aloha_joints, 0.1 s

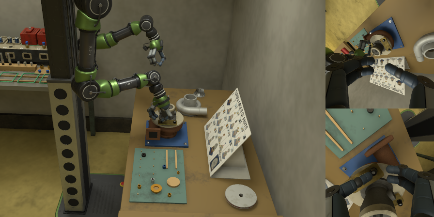R joints -33 -15 104 -32 -74 -113, 366 -89 123, -7 4 -100, -88 48 8, 27, tips 0 -23 129, 12 21 130, -12 21 131. L joints 0 -25 142 0 -88 -116, 353 142 322, 12 -58 -80, 60 69 -40, 21, tips 0 19 129, 12 -18 131, -12 -19 130. Torso joints 831. Base. Camera 341 -1667 1184, 2 85 -53, 100 0 4
[0.002, -0.431, 2.476, 0.002, -1.539, -2.024, 0.16, 0.000, 0.019, 0.129, 0.012, -0.018, 0.131, -0.012, -0.019, 0.130, -0.584, -0.255, 1.817, -0.566, -1.285, -1.974, 0.21, 0.000, -0.023, 0.129, 0.012, 0.021, 0.130, -0.012, 0.021, 0.131, 0.831, 0.000, 0.000, 0.000]

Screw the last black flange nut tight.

[0.004, -0.431, 2.477, 0.003, -1.539, -2.026, 0.16, 0.000, 0.019, 0.129, 0.012, -0.019, 0.131, -0.012, -0.018, 0.130, -0.587, -0.286, 1.833, -0.566, -1.282, -1.962, 0.20, 0.000, -0.022, 0.129, 0.012, 0.021, 0.130, -0.012, 0.021, 0.131, 0.830, 0.000, 0.000, -0.001]
